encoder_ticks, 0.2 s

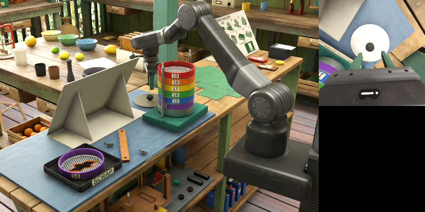R joints 14 62 48 0 70 125, 706 -228 100, 0 0 -100, 66 -75 0, 56. Torso joints 528. Camera -261 1218 796, 49 -77 -42, -84 -54 0
2207,2755,2590,2050,2845,3467,56,528

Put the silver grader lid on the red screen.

2206,2761,2591,2050,2839,3468,56,528
